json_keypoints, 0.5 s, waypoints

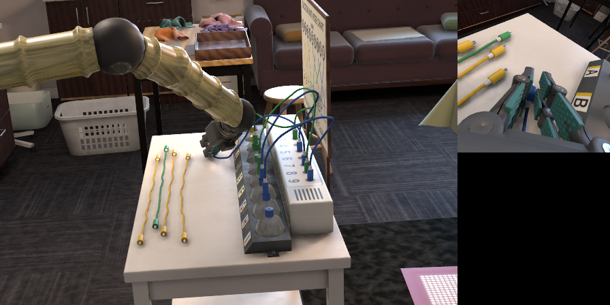R 885 82 831, -11 80 -59, 99 14 0, 13. Base. Camera 303 -1841 1515, 30 90 -33, 94 -33 -6
{"arm": {"points": [899.1, -14.2, 900.9, 869.2, 79.7, 830.6, 901.5, 84.3, 830.6]}, "base": [0.0, 0.0, 0.000]}

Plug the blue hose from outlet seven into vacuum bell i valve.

{"arm": {"points": [854.2, -106.1, 1045.9, 833.7, -34.1, 951.5, 851.0, -25.5, 956.5]}}
